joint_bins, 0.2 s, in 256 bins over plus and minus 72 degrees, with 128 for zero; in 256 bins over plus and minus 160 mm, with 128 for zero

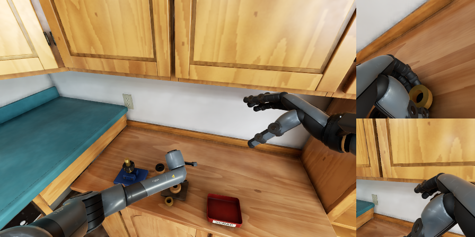R joints 31 59 -2 128 -108 56 -124, 479 -46 514, 19 75 -64, 92 9 38, 96, tips 17 -13 122, 29 106 123, 6 107 125, -18 107 121. L joints 32 30 -50 72 9 -60 73, 662 204 21, 1 0 -100, -94 -35 -1, 36, tips 17 -17 123, 26 -71 125, 6 -69 124, -14 -43 57. Torso joints 689. Base. Camera 135 28 722, 79 26 -55, 31 -95 0

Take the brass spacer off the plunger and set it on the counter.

128 128 128 128 128 128 128 255 128 128 128 128 128 128 128 128 128 128 128 128 128 128 128 127 128 129 128 57 128 128 128 128 128 128 128 128 128 128 128 128 128 128 128 128
